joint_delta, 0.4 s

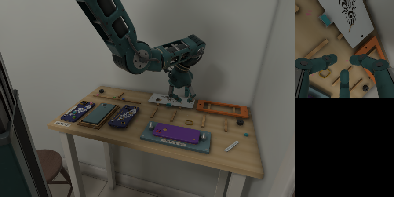R joints -11 23 73 23 -107 32, 527 135 85, 38 11 -92, 87 -38 31, 28, tips 0 -25 152, 17 10 152, -19 11 151. Torso joints 795. Base. Camera 28 -495 483, 40 80 -46, 89 -45 0

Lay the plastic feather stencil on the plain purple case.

R413584368268484175496t500502501i502500501m500500501 B500500500
